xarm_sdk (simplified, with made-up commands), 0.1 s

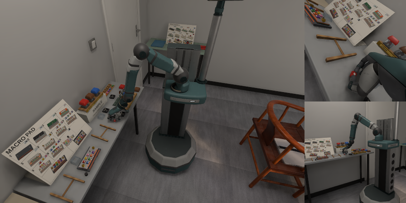R 268 -470 763, 9 -3 -100, 27 -96 5, 4, tips 18 32 107, 18 60 108, 6 43 70. Base. Camera 1049 -47 1691, -75 -12 -65, -16 99 1
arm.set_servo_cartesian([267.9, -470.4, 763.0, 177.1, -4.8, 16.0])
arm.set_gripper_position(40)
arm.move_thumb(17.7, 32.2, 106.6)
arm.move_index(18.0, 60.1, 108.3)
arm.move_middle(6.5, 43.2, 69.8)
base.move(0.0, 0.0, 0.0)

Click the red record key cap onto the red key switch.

arm.set_servo_cartesian([267.9, -470.5, 785.9, 177.1, -4.7, 16.0])
arm.set_gripper_position(0)
arm.move_thumb(17.9, 40.0, 102.6)
arm.move_index(19.3, 52.0, 104.2)
arm.move_middle(6.5, 43.2, 66.8)
base.move(-0.1, 0.0, 0.0)
